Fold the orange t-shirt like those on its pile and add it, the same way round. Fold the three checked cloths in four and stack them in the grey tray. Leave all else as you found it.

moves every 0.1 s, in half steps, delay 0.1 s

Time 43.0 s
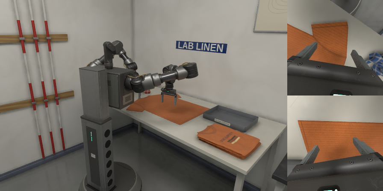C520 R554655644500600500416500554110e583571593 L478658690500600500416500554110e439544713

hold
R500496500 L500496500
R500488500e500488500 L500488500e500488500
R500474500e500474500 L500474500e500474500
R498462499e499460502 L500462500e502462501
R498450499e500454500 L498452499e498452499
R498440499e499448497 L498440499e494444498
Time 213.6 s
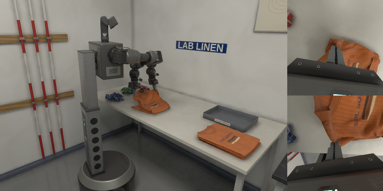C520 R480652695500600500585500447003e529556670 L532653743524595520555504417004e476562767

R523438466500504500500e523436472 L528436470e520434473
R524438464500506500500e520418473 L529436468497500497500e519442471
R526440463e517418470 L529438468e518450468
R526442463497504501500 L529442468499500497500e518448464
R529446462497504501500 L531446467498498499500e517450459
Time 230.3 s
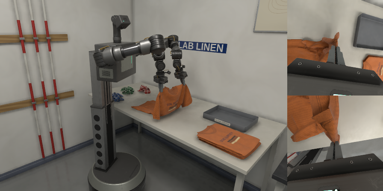C520 R536622626508599507570500429003e520525568 L592622677537592515561489421004e568530719

hold
hold
R500500500
hold
hold
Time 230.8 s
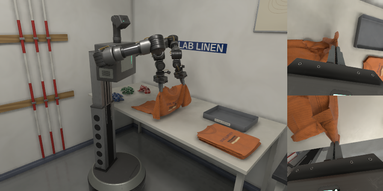C520 R536622627508599507571500429003e520525568 L591622679536592515561489422004e567530720

hold
hold
R503502497 L503504497
R508508490502502501500 L507508492500498500500e502494484
R516516480 L515516482e504492465
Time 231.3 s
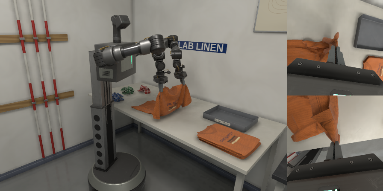C520 R536623626508599507570500429003e520525568 L592623678536592515562489422004e567530719

R523526472504504501500 L525522473502496501500e507498458
R529534466506504502500 L532532465501496503500e511516453
R535540462508504503500 L535538462501494503500
R538542461506504502500 L536544460
R535546462506506502500 L535546462502494501500
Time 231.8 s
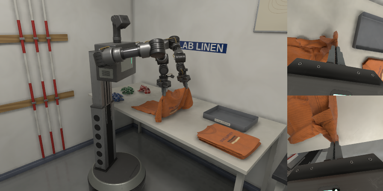C520 R542630619506599511569504427003e521530562 L598630671534592518564491424004e569532711

R532548465506506502500 L533546463502494501500
R532548465508506503500 L530546464502494501500
R529548466508504503500 L529548466500494500500
R529550466508506503500 L529550466500494500500
R529552468506506502500 L529552468501494503500
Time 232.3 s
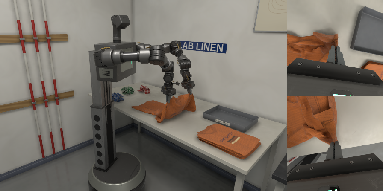C520 R550642610504599516565510425003e520543553 L606642662532592520568492428004e571543696

R526556469505506504500 L528554470
R526556471507506505500 L526558471501496503500
R526558471507506505500 L526558471502494501500
R525558473508506503500 L523558472502494501500
R522560474506506502500 L523560472502494501500e483568443
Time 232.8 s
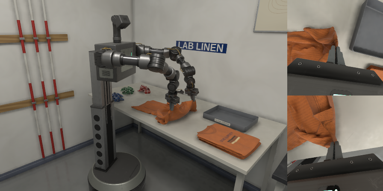C520 R557656603502598521561516422003e519554550 L612656655529593523572495431004e569556682

R520562475506506502500 L520560475502494501500e479574447
R518562479505504504500 L518562479502494501500e473578445
R517562483505504504500 L518560481500496500500e470574449
R514562484505504504500 L515560482500496500500e460572447
R512558485503504503500 L511554487499496497500e460568445
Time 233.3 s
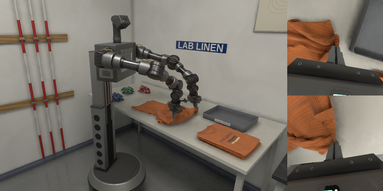C520 R561671598499597525557521421003e519566552 L617670650527593525575497433004e562574669

R509550486503504503500 L509548488499496497500e455562443
R507536492 L507532492
R503526497 L504522495
L503508497
hold
